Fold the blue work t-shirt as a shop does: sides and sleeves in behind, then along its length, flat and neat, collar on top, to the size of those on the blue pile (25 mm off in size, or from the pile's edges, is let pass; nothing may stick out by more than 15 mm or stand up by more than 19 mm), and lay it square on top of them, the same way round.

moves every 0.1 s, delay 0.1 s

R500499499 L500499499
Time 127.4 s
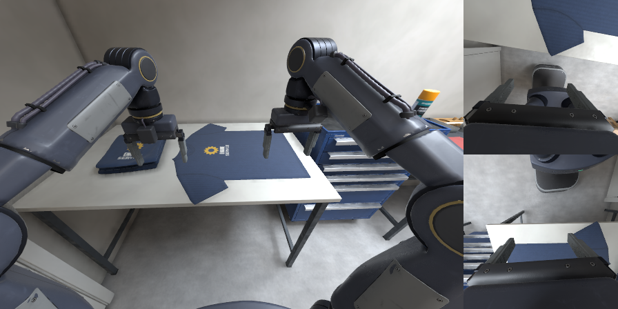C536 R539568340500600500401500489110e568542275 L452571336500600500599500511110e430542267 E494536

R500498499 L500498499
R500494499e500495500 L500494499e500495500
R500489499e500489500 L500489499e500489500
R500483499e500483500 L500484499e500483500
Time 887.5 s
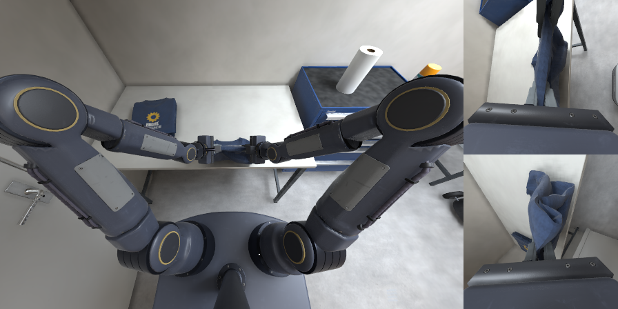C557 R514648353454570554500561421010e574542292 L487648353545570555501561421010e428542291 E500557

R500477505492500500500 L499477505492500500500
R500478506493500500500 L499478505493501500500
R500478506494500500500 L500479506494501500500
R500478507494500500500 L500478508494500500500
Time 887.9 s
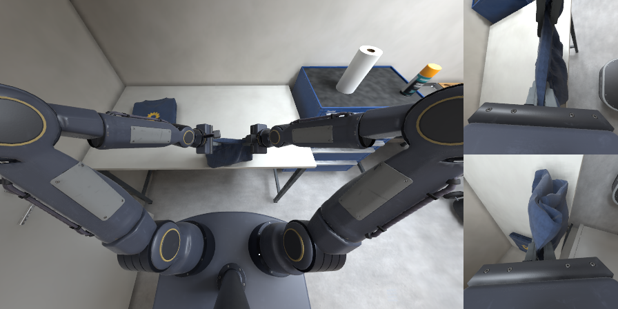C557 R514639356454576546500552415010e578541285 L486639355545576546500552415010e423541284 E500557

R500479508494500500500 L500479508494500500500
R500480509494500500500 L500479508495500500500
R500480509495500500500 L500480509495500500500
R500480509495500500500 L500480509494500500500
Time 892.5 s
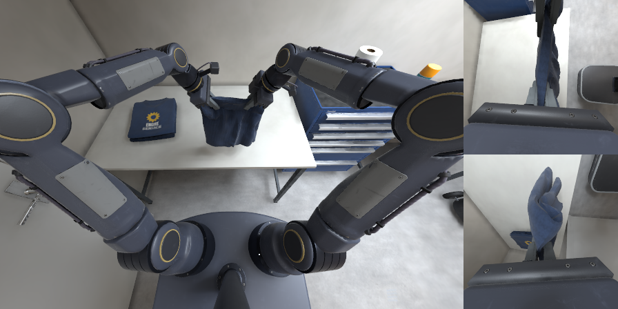C557 R514606373454585525500528404009e575542289 L486605372545586525500528404009e425542288 E500557

R500499493 L500499493
R500499491 L500499491
R500499490499500500500 L499499490499500500500
R500499489 L500500489
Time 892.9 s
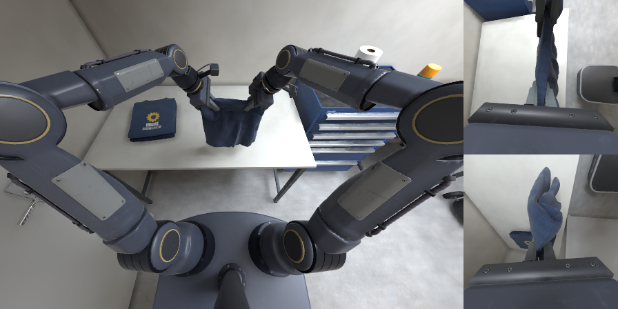C557 R514606370454585525500528404009e576541287 L486606370545586525500528404009e425541287 E500557

R500500488 L500500489
R501500487 L500499488
R501500487 L499499486
R500500486 L500500485
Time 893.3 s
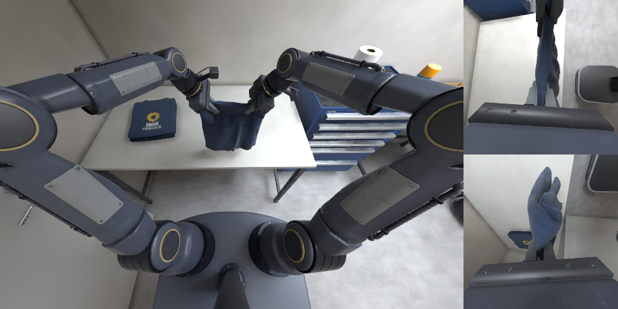C557 R514606366454585524500527404009e577540284 L486606366545586524500527404009e424540284 E500557

R500500485 L500501485
R500500484 L500501484499500500500
R500501484499500500500 L500500484
R500501483 L500500483
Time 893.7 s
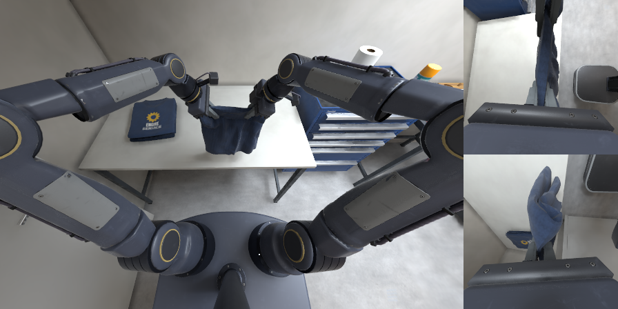C557 R514606360454586524500527404009e577538279 L486606360545586524500527404009e423539279 E500557

R501502483 L500501483
R501502482 L500502482499500500500
R500502482 L500502482
R500502482499500499500 L500502482
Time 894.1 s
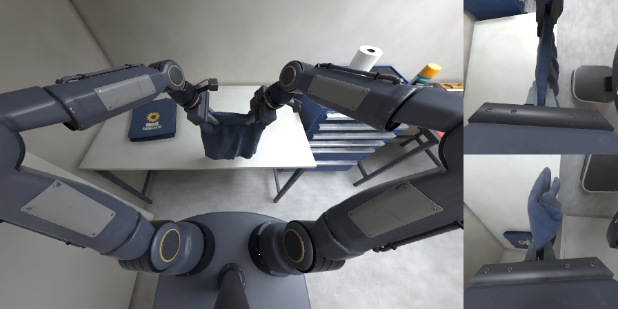C557 R514607353454586524500527404009e578537274 L486607353545586524500526404009e422537274 E500557

R500503481 L500503481499500500500
R500505480498499500500 L500505479
R500506478 L499506478498500500500
R500508478498500500500 L499508478
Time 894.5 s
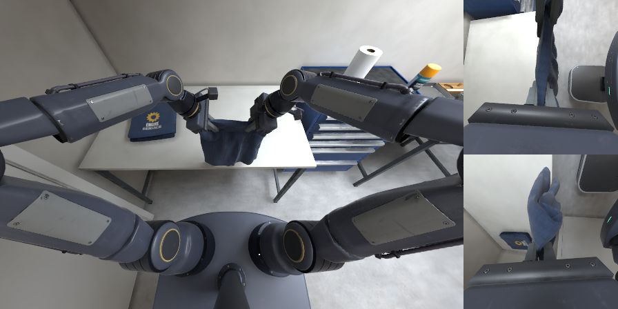C557 R514609346454586522500525403009e579536269 L487609346545586523500526403009e422536268 E500557

R500510479 L500510479498500500500
R500512482498500500500 L500512483
R501513487498500500500 L500513488498500500500
R501516493498500500500 L500516493498500500500
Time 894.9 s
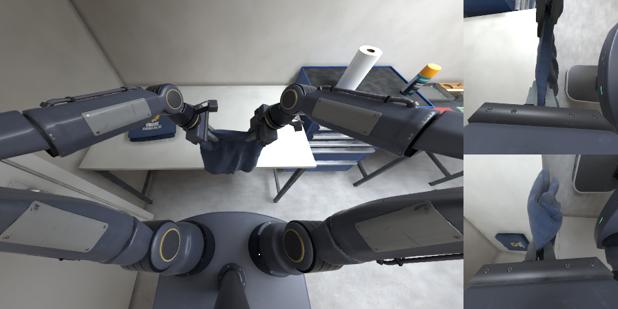C557 R514614338454587521500523403009e579536264 L487614338545587521500524403009e422536264 E500557

R500519498498500500500 L500519497497500500500
R500521501497500500500 L499521501
R500519503 L499519503498500500500
R500515505498500500500 L500515505498500500500
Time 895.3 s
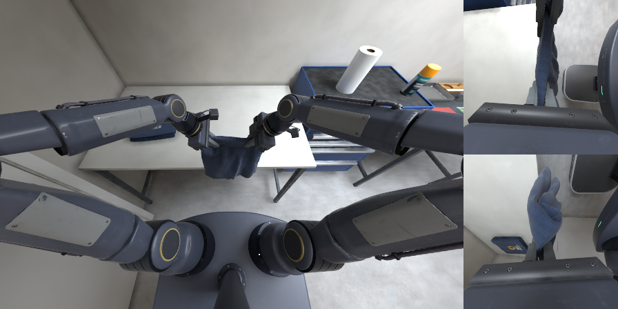C557 R514622338454587518500520402009e579536268 L486622338545587518500520402009e422536267 E500557

R500509508498500500500 L500509508498500500500
R501505513498500500500 L500505513498500500500
R501504517498500500500 L500504517498500500500
R500504519498500500500 L500503519498500500500
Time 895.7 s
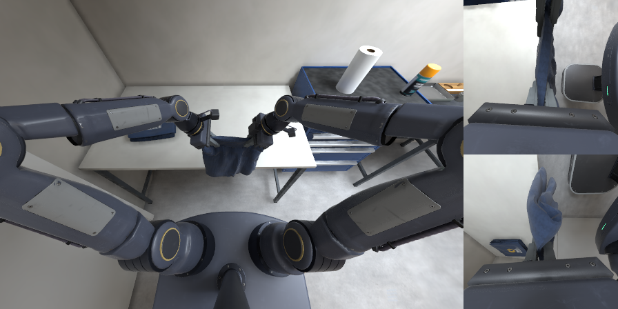C557 R514626343454588515500517402009e579538275 L487626343545588516500517402009e422538274 E500557

R500503519 L500503519
R500503517499500500500 L499503517499500500500
R500503515 L499503515
R500503514 L500502514
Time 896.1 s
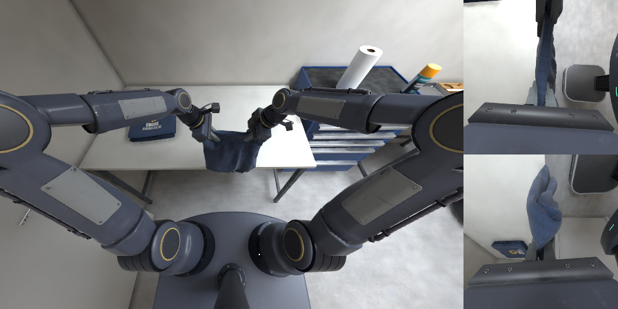C557 R514628351454588513500515401009e578540283 L486628350545588514500515401009e422540282 E500557

R500502514 L500502514
R501502514 L500502514499500500500
R500502512499500499500 L500502512
R500502512 L500502511
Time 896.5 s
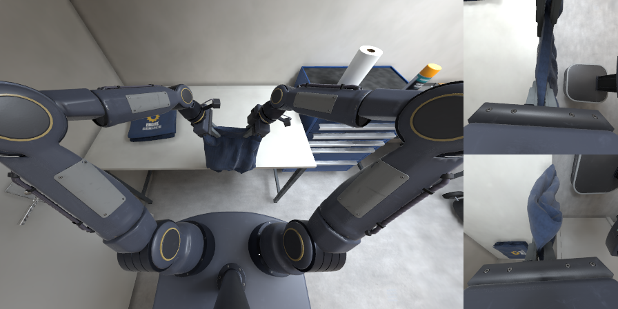C557 R514629357454588514500515401009e577542288 L486629357545588513500515401009e423542288 E500557

R500501510 L500501510
R500501510 L500501510
R500501509 L500501510
R500501508 L499501508
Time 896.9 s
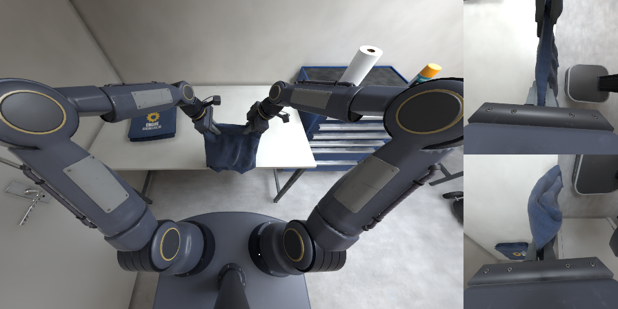C557 R514630362455588513500515401009e576544293 L487630361545588513500515401009e424544292 E500557

R501501507 L499500507
R500501506 L500501506499500500500
R500500505 L500500505
R500499502499500500500 L500500502
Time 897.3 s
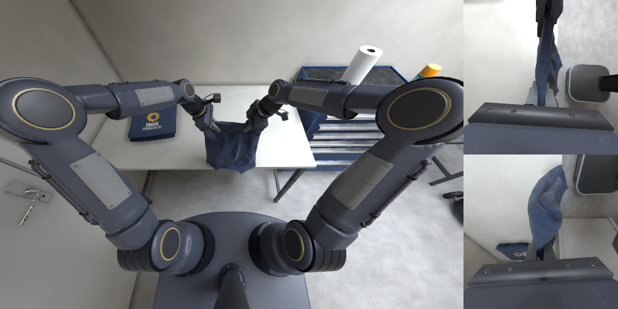C557 R514631365455588513500515401009e576545295 L486631365545588512500514401009e424546295 E500557

L500499500
hold
hold
hold
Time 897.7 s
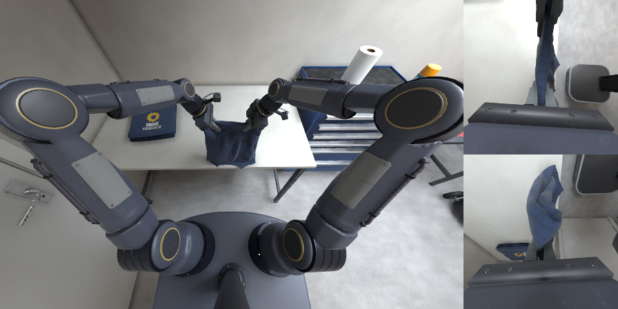C557 R514631365455588512500514401009e576546296 L486631365545588512500514401009e424546296 E500557

hold
hold
hold
hold
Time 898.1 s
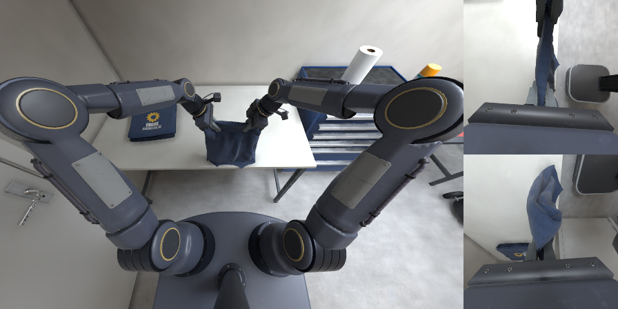C557 R514631365455588512500514401009e576546296 L486631365545588512500514401009e424546296 E500557

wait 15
R500500504 L500500503
R500501508 L500501508
R500502512 L500502512
R501503514501500500500 L500502514
R501504516 L500503515501500500500
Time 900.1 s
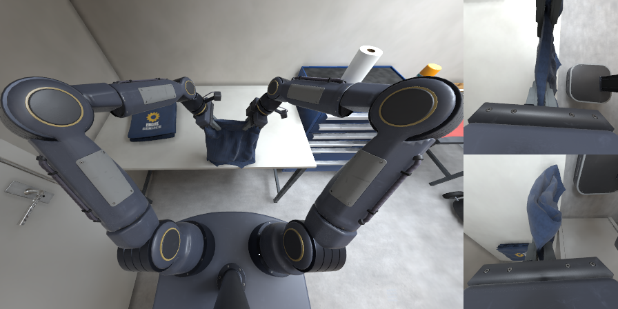C557 R514631369455588512500514401009e575547299 L486631369545588512500514401009e425548299 E500557

R501505518 L500504518
R500507519 L499506520
R500508521501500500500 L499508521
R500509521 L499509521501500500500
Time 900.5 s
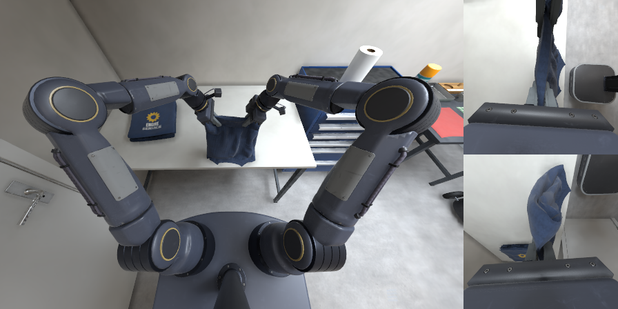C557 R514634376455588513500515401009e574551305 L486634376545588513500515401009e426551304 E500557

R500510522502500500500 L500511522502500500500
R500513522 L500513522
R500515522502500500500 L500516522502499500500
R500518521502500500500 L499518522502499500500
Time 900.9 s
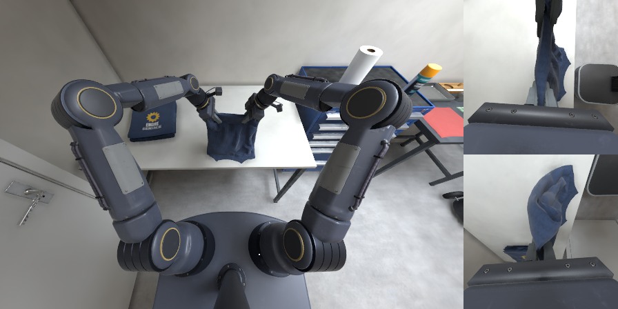C557 R514639386455588515500517401009e572557312 L486639386545588514500516401009e428557312 E500557

R500520521503500500500 L499519521503500500500
R500520520 L500520520
R500520519502500500500 L500520519502500500500
R501520518502500500500 L500520518502500500500
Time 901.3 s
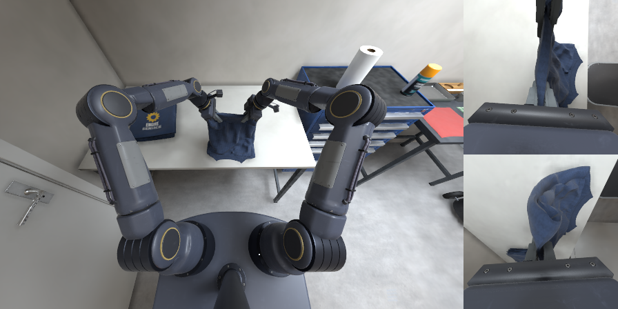C557 R514647395455587517501520402009e570564319 L486647395545588517500519402009e430565319 E500557

R501519517503500500500 L500519517503500500500
R500519516503500500500 L500519516503500500500
R500518515503500500500 L500517515503499500500
R500517513503500500500 L500517513503499500500
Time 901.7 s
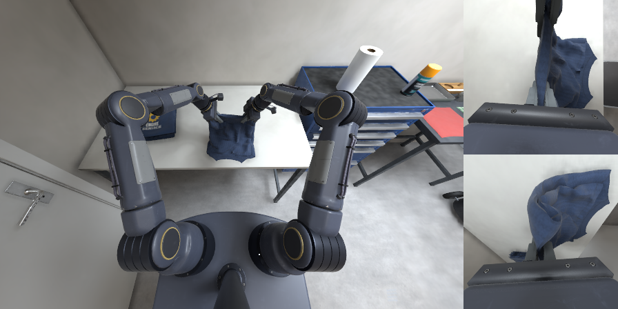C557 R514655403454587520501523403009e569572325 L486655403545587520500523403009e431573324 E500557

R500515512 L500515511
R500513510502501500500 L499514510502500500500
R500512508502500500500 L500512508
R500510506 L500510507502500500500
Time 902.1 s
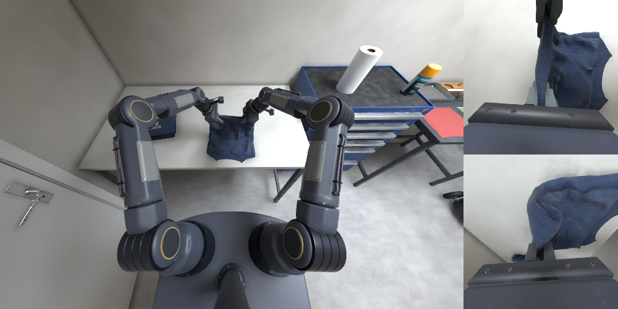C557 R514662408454586523500526403009e568579328 L486662408545586523500526403009e433579328 E500557

R500508505501500500500 L500508505
R500504502 L499504502
R500501500
hold
